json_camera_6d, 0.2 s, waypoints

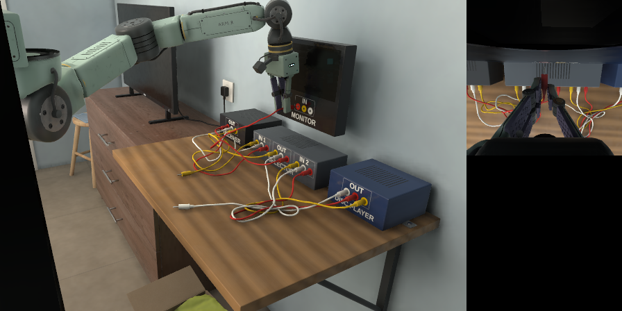R 143 -140 1060, 13 88 46, 53 33 -78, 10. Base. Camera 458, 2 -92 -38
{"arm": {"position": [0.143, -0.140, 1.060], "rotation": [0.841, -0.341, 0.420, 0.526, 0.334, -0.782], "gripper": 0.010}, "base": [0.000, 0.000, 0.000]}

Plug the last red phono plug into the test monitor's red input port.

{"arm": {"position": [0.148, -0.141, 1.062], "rotation": [0.841, -0.343, 0.419, 0.526, 0.335, -0.781], "gripper": 0.000}, "base": [0.000, 0.000, 0.000]}
